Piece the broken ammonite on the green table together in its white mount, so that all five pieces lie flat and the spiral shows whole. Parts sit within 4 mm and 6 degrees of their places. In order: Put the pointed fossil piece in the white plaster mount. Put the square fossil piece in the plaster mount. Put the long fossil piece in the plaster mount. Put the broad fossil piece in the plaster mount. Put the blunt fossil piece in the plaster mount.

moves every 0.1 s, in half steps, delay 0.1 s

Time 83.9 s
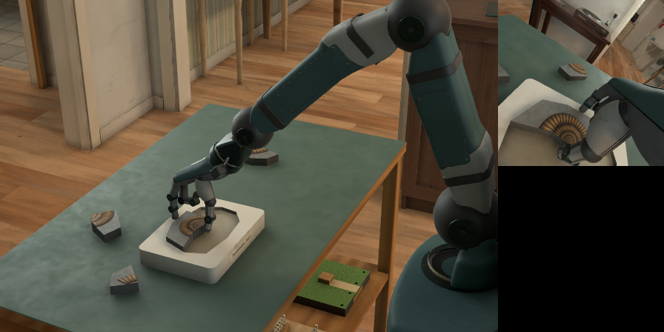C528 R468708587490599486418500557042t515507624i515585625m506543571e562602554

R501472498m500500502
R501474498
R500486500m500500501
hold
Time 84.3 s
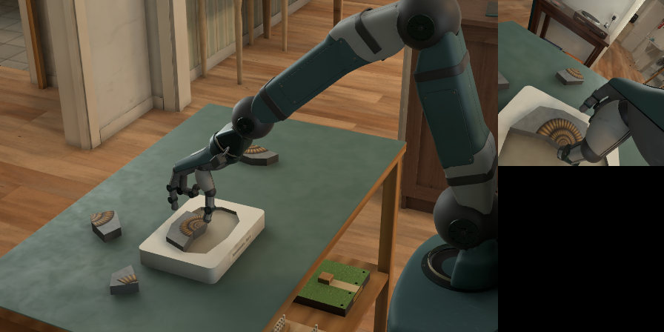C528 R468703587490599486418500557042t515507624i515585625m506543574e566600553

hold
hold
R475494505509486497500
R443488510521470495500
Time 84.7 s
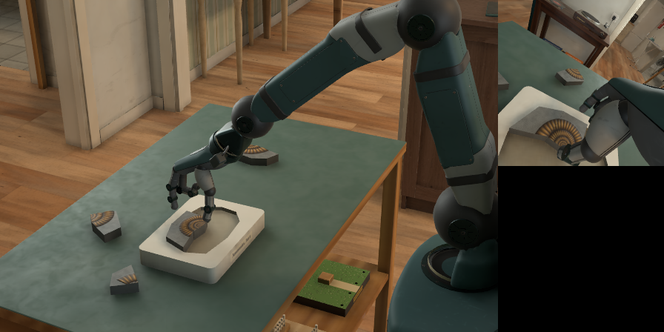C528 R466702587491599489416499554042t515507624i515585625m506544574e564601553

R401494518532454492500
R371504527538444490500
R357514529541440489500
R361520527543442490500
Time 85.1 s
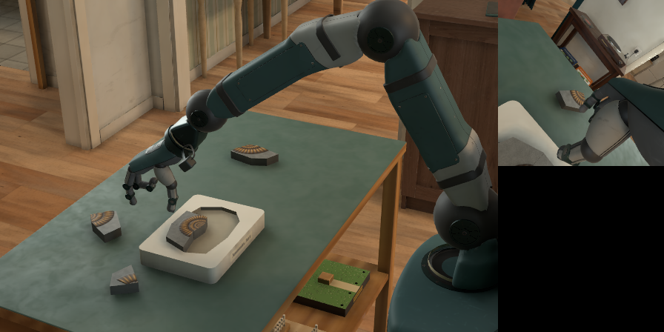C528 R442703593499599513402497518042t515507624i515585625m506544574e545610559

R390524520538452494500
R425526512528464497500
R463516504517480500500
R489506502
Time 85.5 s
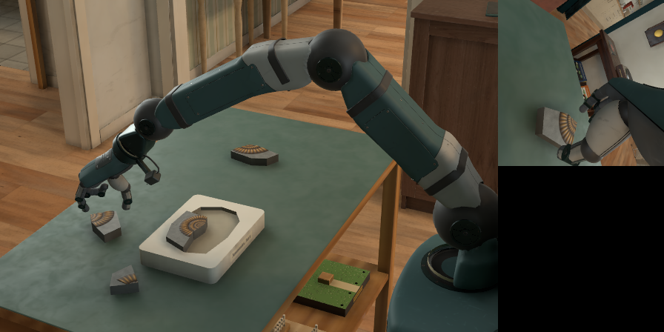C528 R424707597497594533401501490042t515507624i515585625m506544574e531621562

hold
hold
R500510500
R502522501
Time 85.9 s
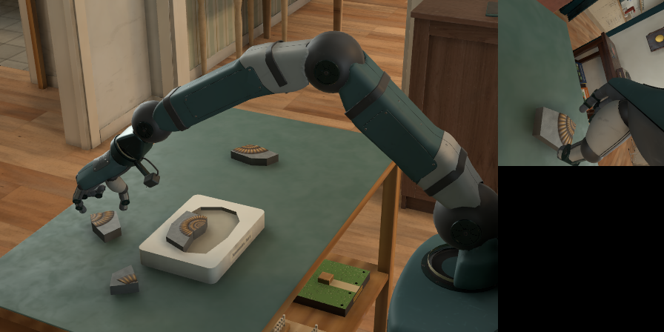C528 R424708597496594533401500489042t515507624i515585625m506544574e531621562

R502530504
R502528504t500505500i500495500
R501524503
R502520501t500505500i500495500
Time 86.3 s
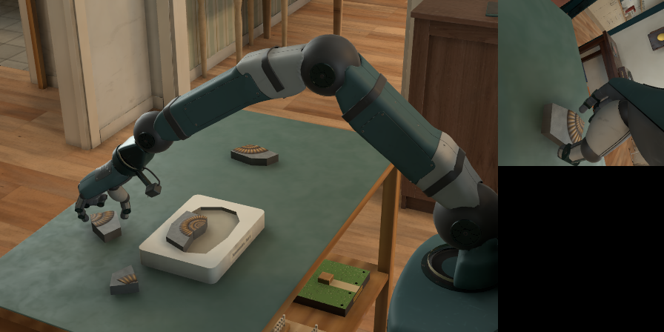C528 R425714598497594533401500490037t515511624i515581625m506544574e529623563

Rt500504500i500495500
Rt500504500i501500500
R500500500t500499500
Rt500502500i500496500
Rt500507499i500491499m500500497
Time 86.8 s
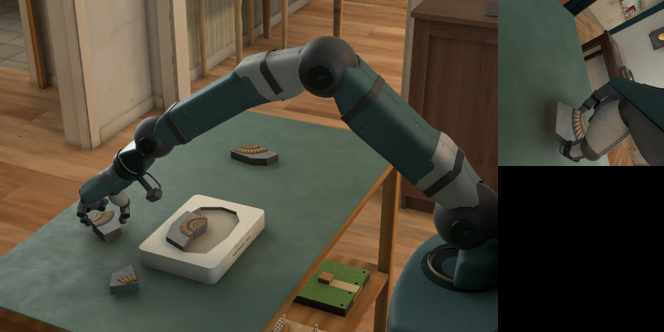C528 R425715598497594533401500490033t515513624i515579626m506544574e529623563

Rt501510499i501488499
R500500500498502499500t501510499i501490499m500500497
R500500500496506499500t501511499i501488499m500500497
R499500502488514499500m500500497
R499500504480524501500m500500497
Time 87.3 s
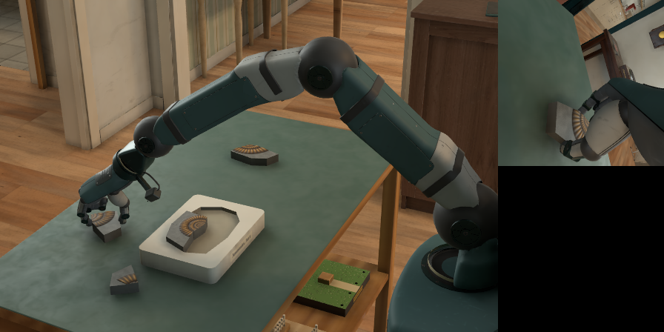C528 R425715598498595531400500493032t515514624i515578626m506544570e529624563

R498500506473534501500i501489498m500500497
R500500507470540502500
R500500507471542504500m500500497
R501500506471542507500
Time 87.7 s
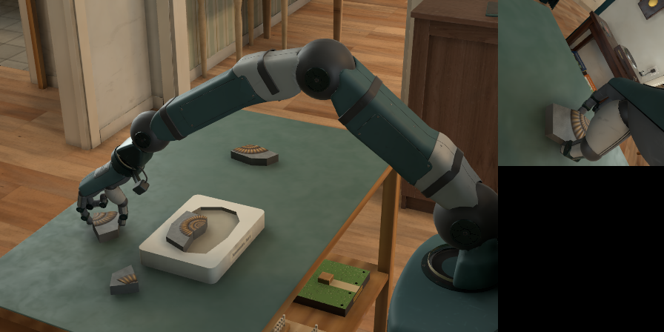C528 R425715598502599514401500515032t514514624i515577625m506544567e528625564

R503500507472542510500
R503500507472542513500m500501498
R503500507474542514500
R504500505473540515500
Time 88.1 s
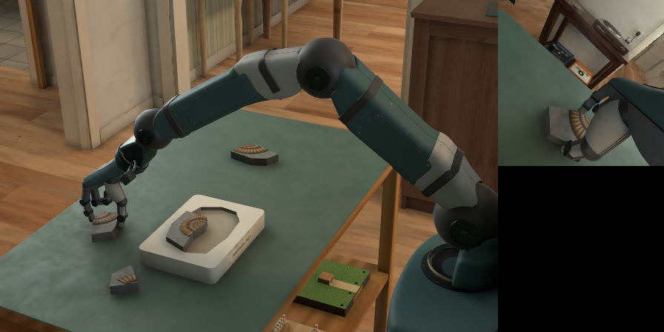C528 R425715599494599491412499548032t515514624i515577625m506544564e529624566

R507500504473540518500
R507502504475540522500
R507502504476538525500
R508502503475536527500
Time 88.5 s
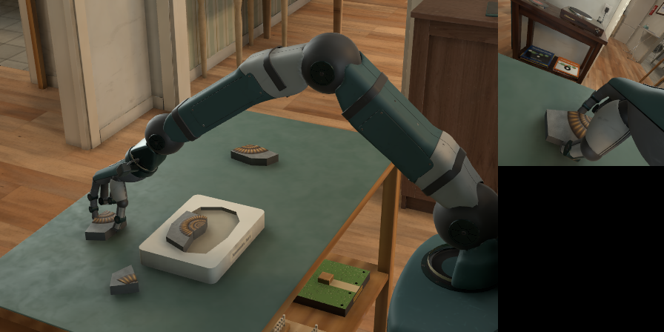C528 R425715599478595478428500569032t515514624i515577625m506545563e531622566

R508502503477532528500
R506502502483524522500
R504500501490514515500
R500492500500500500500
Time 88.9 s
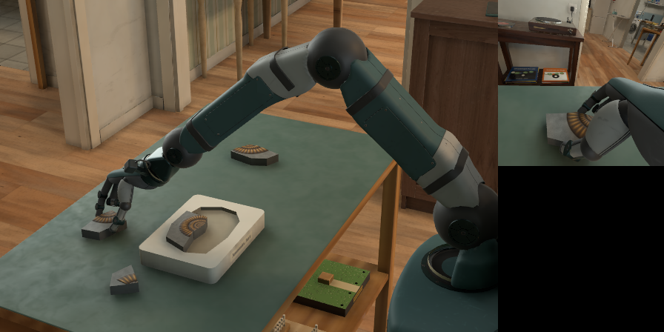C528 R425716599455584471446500584032t515514624i515577625m506545563e533620566

R497480501508488488500
R494470498516478480500
R494466498520472475500
R497474498514480483500
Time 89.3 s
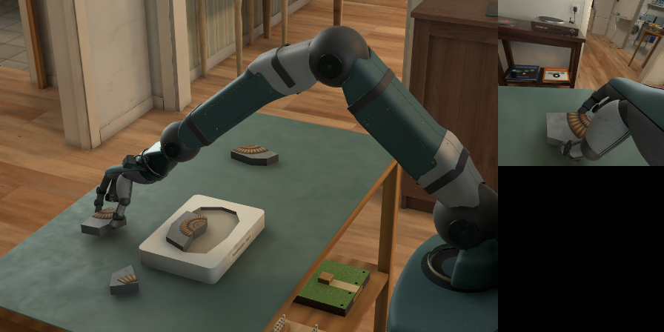C528 R425712599465590473438500579032t515514624i515577625m506545563e534620565

R498488499504492493500
hold
hold
R520480492
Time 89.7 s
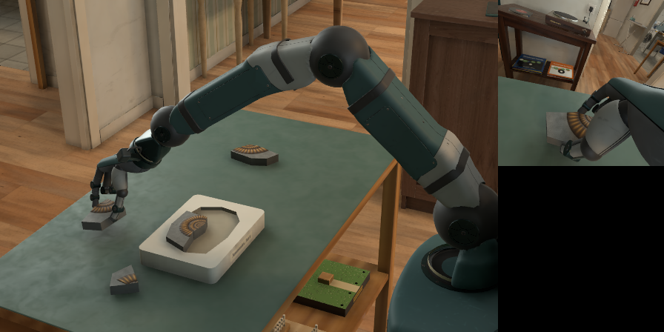C528 R425709599472592475433500575032t515514624i515577625m506545563e534620565

R543462479502498501500
R580454460
R610462444502496501500
R630468436502496501500
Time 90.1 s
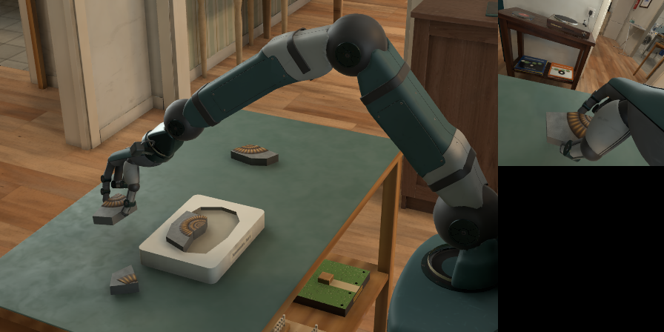C528 R437703593471592475433499574032t515514624i515577625m506545563e548608559

R635476432503494499500
R632488432501494498500
R623498436501494498500
R593512452
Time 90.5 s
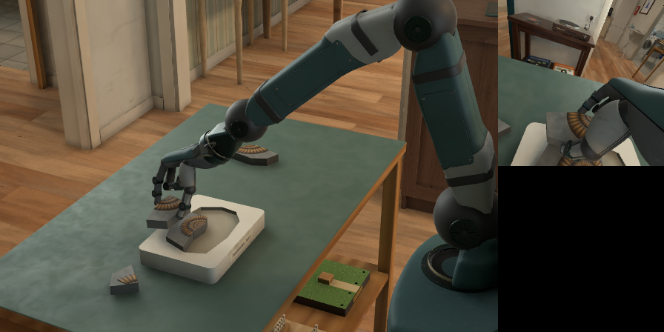C528 R465698580471592476430496571032t515514624i515577625m506545563e573599549

R559522470
R526518483499498497500
R507506493
hold
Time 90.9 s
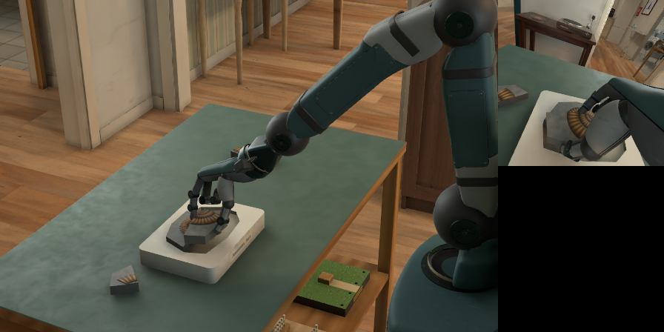C528 R476702574471593476429496570032t515514624i515577625m506545563e578598547

hold
R499504497
R499508497
R499512497
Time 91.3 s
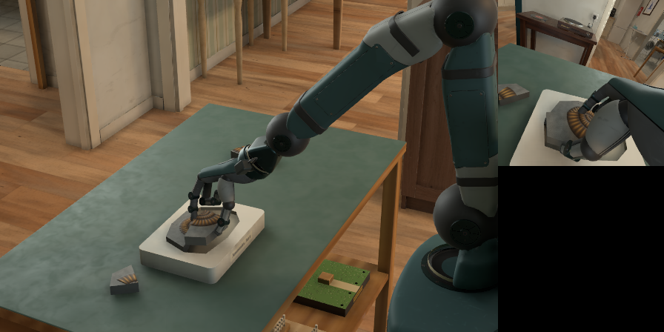C528 R476702574472593476428497570032t515514624i515577625m506545563e577598547

R499512497499500502500
R500512500
R500510500500500500500
R498506503
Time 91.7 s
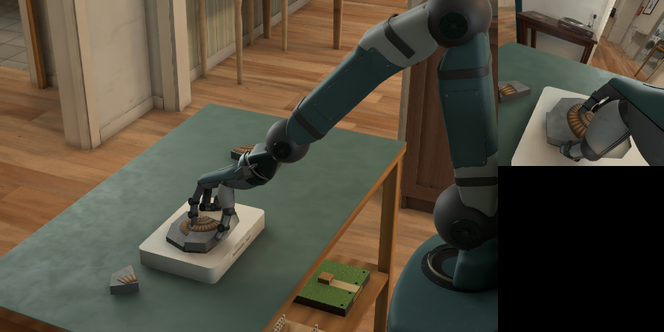C528 R476705574471593475429496570032t515514624i515577625m506545563e575598548

R497502505
hold
hold
hold
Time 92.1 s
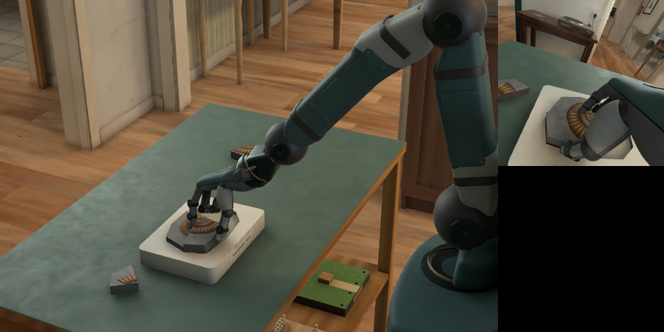C528 R476706574472593476429497570032t515514624i515577625m506545563e574598549

R502500501502500504500
R504502501505498511500
R506506499508498517500
R507508497509498523500
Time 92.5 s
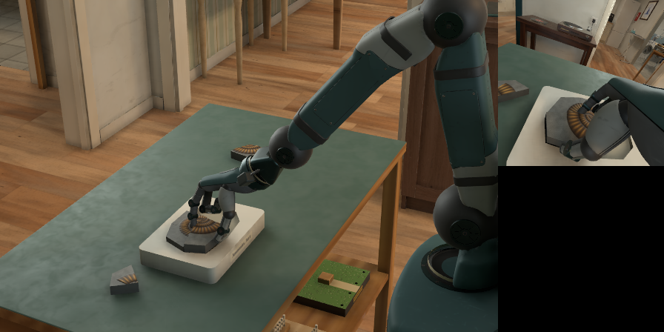C528 R476706574465591479429489569032t515514624i515577625m506545563e574598549

R504506498506500516500
hold
hold
R501500498t501509499i500493499
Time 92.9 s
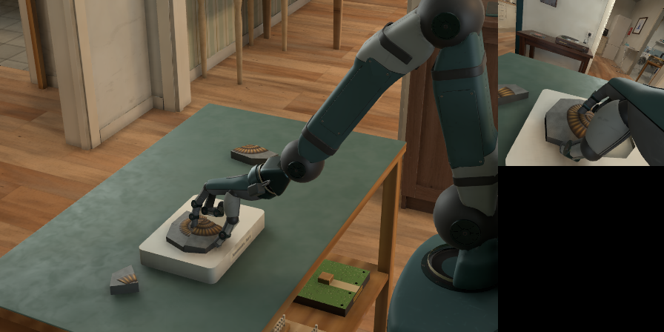C528 R476707574459589481429482569032t515514624i515577625m506545563e573598549

Rt500503500i500498500
Rt500499500i500501500
Rt500496500i501503500
Rt500495500i500504500
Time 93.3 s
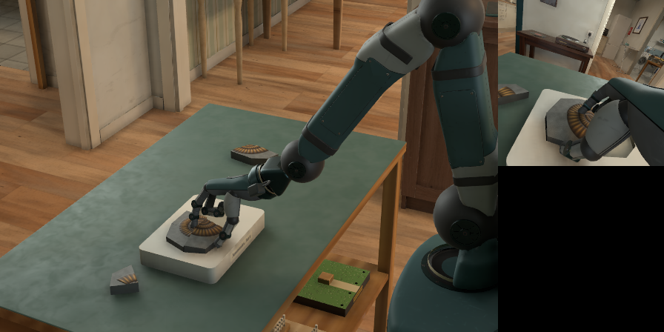C528 R476707574459589481429482569034t515512624i515579625m506545563e573598549

Rt500497500i500504500m500500502
Rt500498500
hold
R500498500i500501500
R500490500
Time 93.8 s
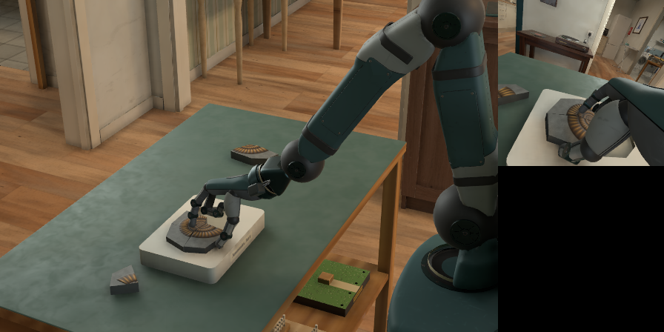C528 R476707574459589481429482569039t515509624i515583625m506545565e573598549

R499482502m500499502
R499474502m500499505
R500472500t500501500m500499507
R500480500m500500506
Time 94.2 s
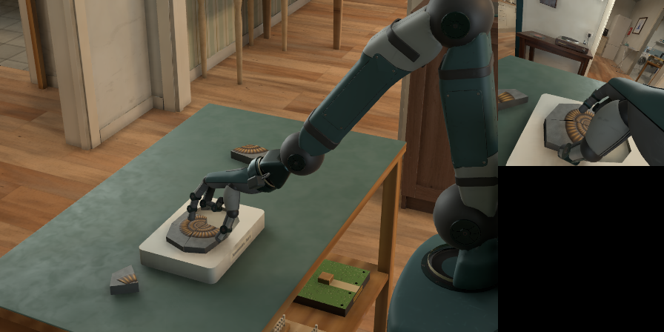C528 R476702574459589481429482569039t515509624i515583625m506543570e577598547

R500492500m500500504
hold
Rm500500501
R502498501t500494500i500506500
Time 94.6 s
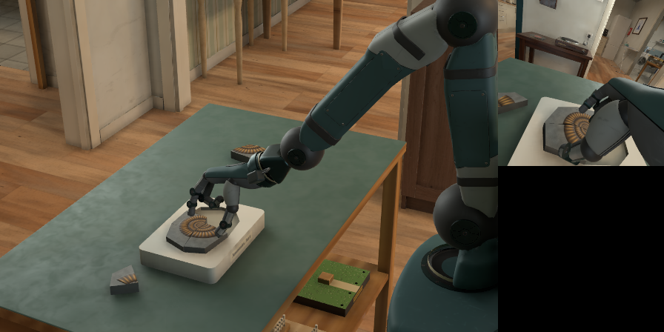C528 R476701574459589481429482569039t515510624i515583625m506543574e578598547

R502496511503500499500t500485500i500516500
R505492525505502496500
R509492547508504491500
R515494571511506488500
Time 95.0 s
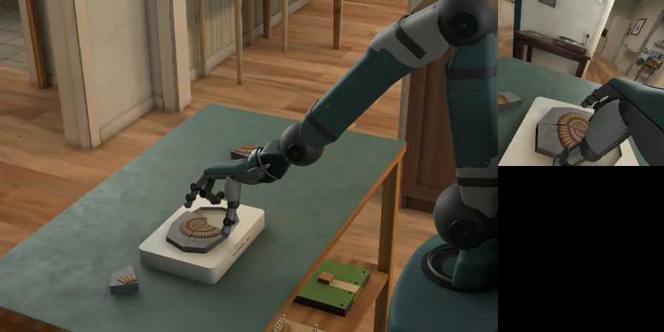C528 R477700578460590483430482569060t515496624i515598625m506544574e579598547

R523498598513508485500
R527500622514510483500
R531504637513512480500
R534506646512512479500
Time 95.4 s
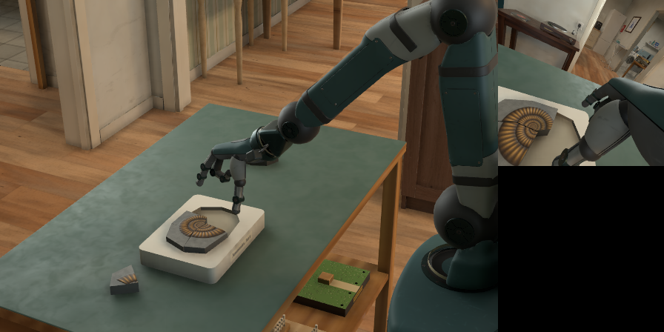C528 R483700603473596495433484572062t515495624i515599625m506544574e576598551

R536506650512512479500
R538508651512510479500
R538510651510506478500
R538512651507504478500
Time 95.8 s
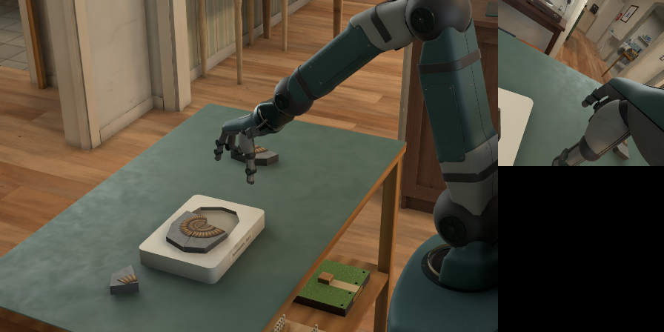C528 R490702634488599503435490576062t515495624i515599625m506544574e569601562

R537514646506502480500
R535514637506500480500
R530514617505496482500
R524514593503496485500
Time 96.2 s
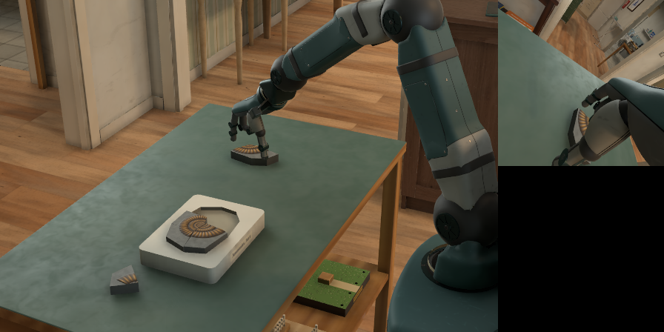C528 R496704659501600506435496576062t515495624i515599625m506544574e564606574

R518514563502496489500
R512512539502496494500
R507506519502498497500
hold
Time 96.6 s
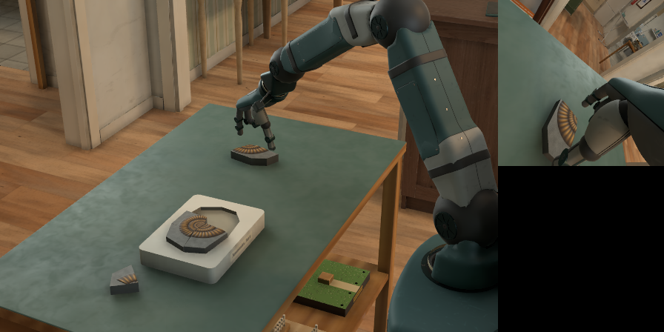C528 R499707671509599507433501574062t515495624i515599625m506544574e560612584

R502500501
hold
R500502500
R500512500
R499522497
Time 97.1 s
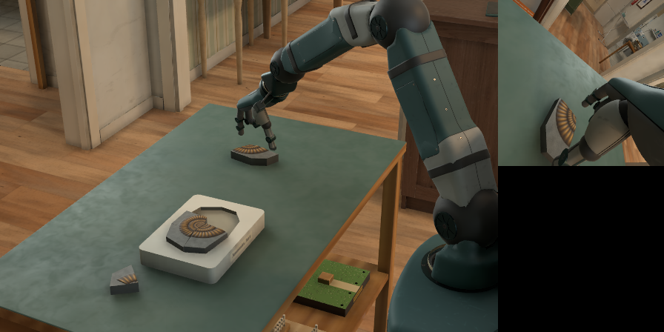C528 R499708671508599508433500574062t515495624i515599625m506544574e560612584

R499530497
R499532497t500505500i500494500
R500528500
R500520500t500505500i500495500
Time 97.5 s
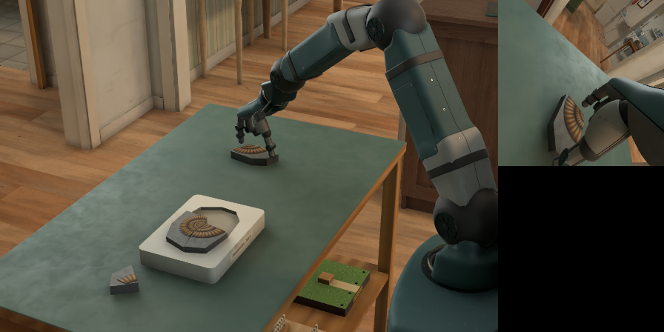C528 R499714671508599507432500574057t515498624i515595625m506544574e559614586

R500510500t500505500i500495500
R500504500t500502500i500497500
Rt500506501i500494501m500500499
Rt500510501i500490501m500500497
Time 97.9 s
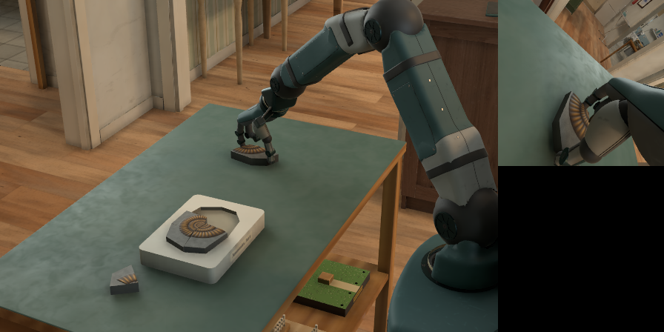C528 R499716671508599508432500574053t515500624i515592625m506544574e559615587

Rt500511501i500489501
Rt500511501i501489501m500500497
R500502500501498498500m500500497
R498502499506490494500m500500497
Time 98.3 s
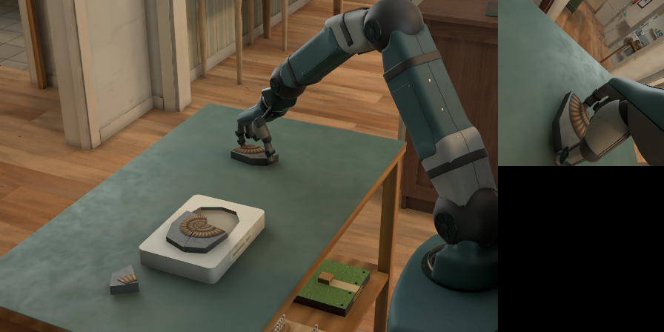C528 R499716671509599508432500573052t515501625i515592626m506544570e559615587

R497502498511482491500m500500497
R498504496516474487500
R499504494518468483500m500500497
R497504493521466483500
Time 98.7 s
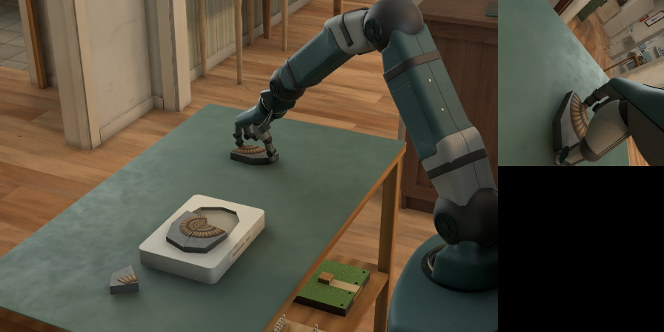C528 R499716671514597518422499563052t516501625i515592626m506544567e558614586

R497504493524466485500m500500497
R497504493526468486500
R498504492526470486500
R499504494524474490500m500501499
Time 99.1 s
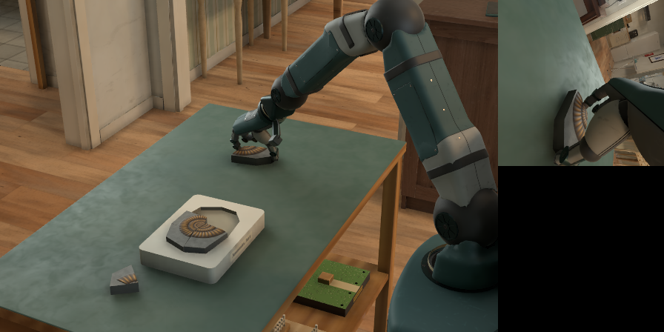C528 R499716670518590539409499542052t516501625i515592626m506544563e558613584

R499504494520480492500
R499502497511488495500
R500502500504496498500
R500502500
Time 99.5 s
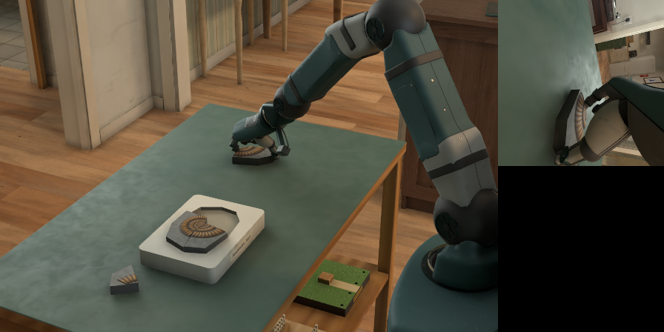C528 R499716670517584551405500531052t515501625i515592626m506545563e559612583

hold
Rt500508500i501491500
Rt500503500i500497500
Rt500499500i500501500
Rt500497500i500503500
Rt500496500i500504500
hold
Ri500503500m500499505
Rt500499500m500499506
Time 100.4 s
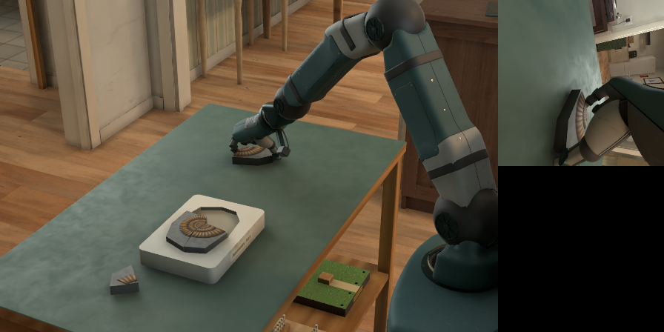C528 R499716670517584551405500531060t515496624i515597625m506545563e558613583

Rt500499500i500502500m500500506
Rm500500506
R500498500m500500505
R500492500m500500504
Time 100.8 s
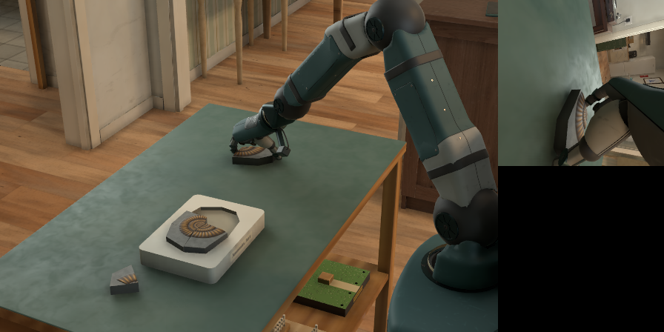C528 R499716670517584551405500531062t515495624i515599625m506544571e559613583

R500484500
R500476500
R500474500499502502500t500506500i500493500
R502480501493512510500t500512500i500487500
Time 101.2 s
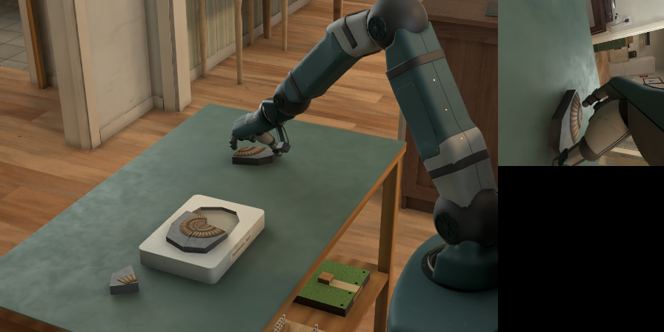C528 R499713670517584551405500531062t515495624i515599625m506544574e559611582

R506488502487526523500t500506500i500494500
R512490503476546539500t500505500i501496500m500500499
R519488503466564557500t500504500i501497500m500499500
R524488504464572565500t500503500i500496500m500499500
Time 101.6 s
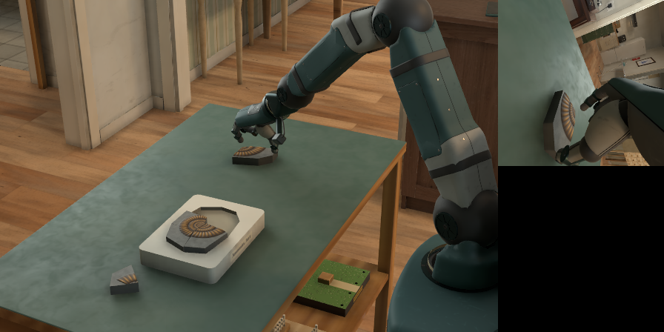C528 R500710670511591540414489549048t515504624i515590625m506544574e562610581

R527490503461574568500t500502500i500498500m500500501
R529494500462574571500t500503500i500496500m500501500
R530496498464572572500t500501500i499500500
R528496497464570572500i500501500
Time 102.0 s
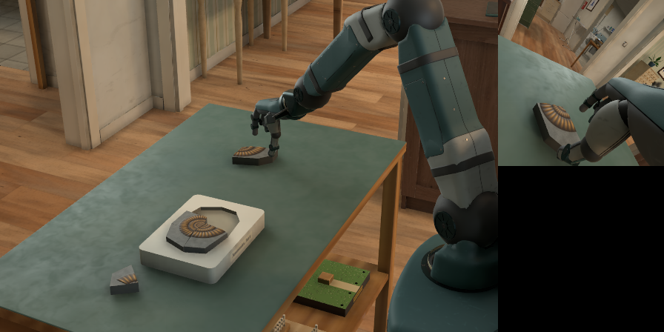C528 R505708669472595514471477593041t515508624i515584625m506544574e567608579

R526500498466564569500
R520504499474548553500
R513504499483532537500
R507502500490516518500
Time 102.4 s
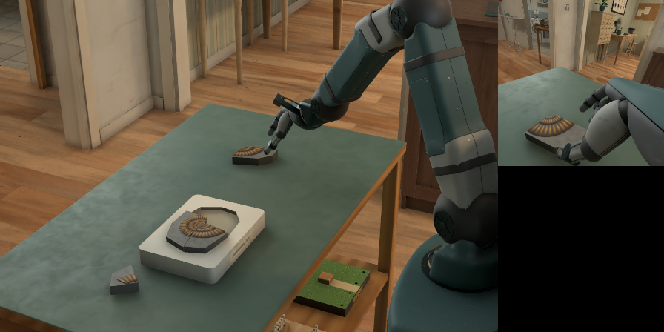C528 R508708668438577514517497598042t515508624i515586625m506544574e568607579

hold
hold
hold
R483512503500498500500
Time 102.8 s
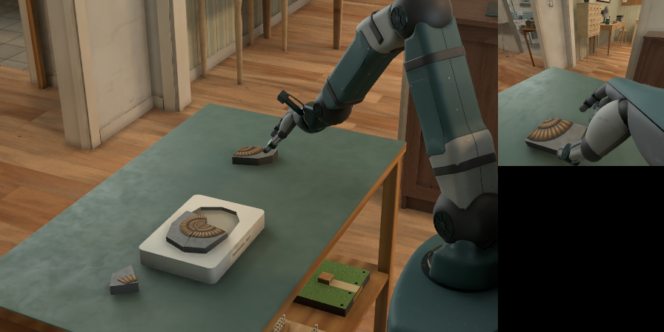C528 R508708668435574515522500598042t515508624i515586625m506544574e568607579

R465522505500494500500
R459530506500494500500
R467528506502496501500t500504500i500495500
R478524504502496501500
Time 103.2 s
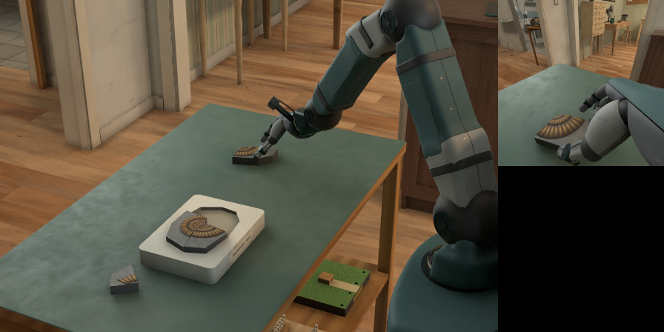C528 R502712669434574512519500598042t515508624i515586625m506544574e565610582

R487520501t500504500i500495500
Rt500504500i500495500
R498502499i500495500
Rt500499500i500499500
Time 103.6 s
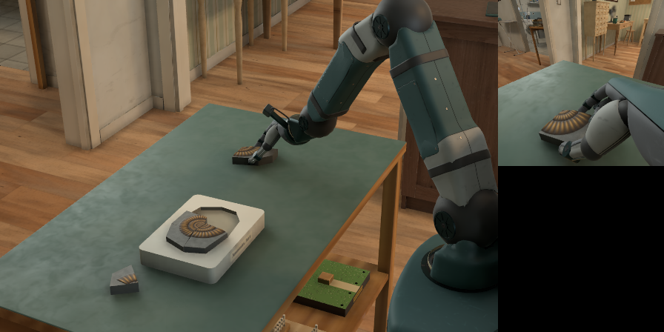C528 R500716670434574512517500598034t515513624i515579625m506544573e562612586

Rt500503500i500496500m500500499
R500500500t501507499i501492499m500500497
Rt501510499i501489499
Rm500500497
R499498502498496492500t500511499i501488499m500500497
R497498501497490483500m500500497
R494496501496482473500m500500497
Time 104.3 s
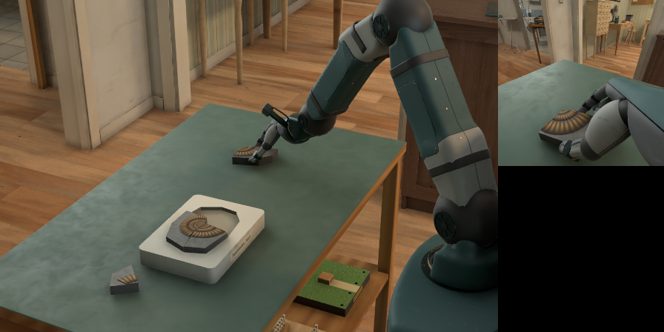C528 R500716670438578509514500599033t515513624i515578626m506544569e562612585

R493496503497474464500m500500497
R493496503500468461500
R493496503501464460500m500500497
R492498502504462462500
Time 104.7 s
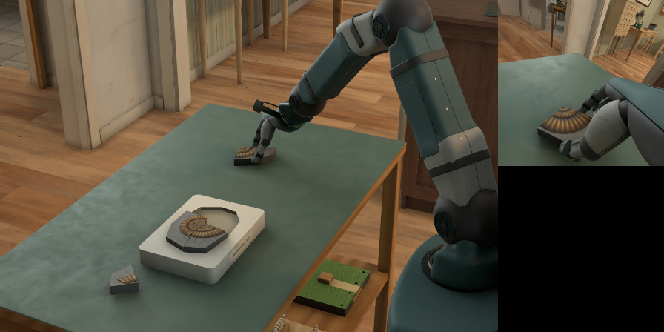C528 R499716670458591498495499600033t515513624i515578626m506544566e562612585

R492498502506460466500
R491498499508458467500m500501498
R492500497510458468500
R494500498513458470500
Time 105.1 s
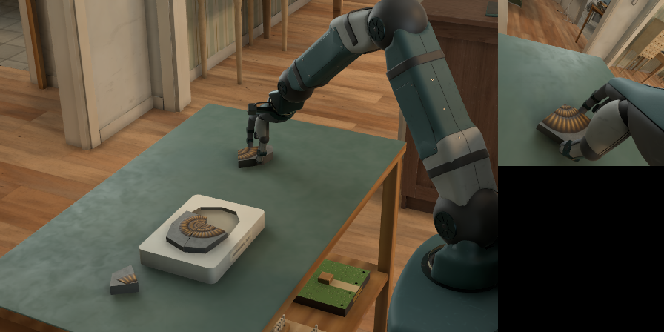C528 R499715670487599495462500592033t516513624i515578626m506545563e560614587

R494500498515456474500
R493500496517456475500
R494500494518456476500
R494500494520458477500
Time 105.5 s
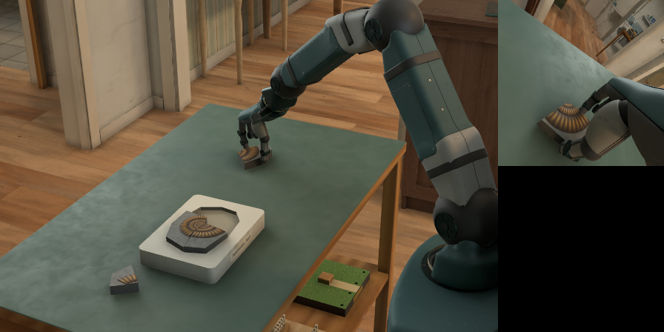C528 R498715670506600506434499575034t516513624i515578626m506545562e558614586

R496500495521460480500
R498500496517470485500
R498500496511482491500
R498492499500500500500
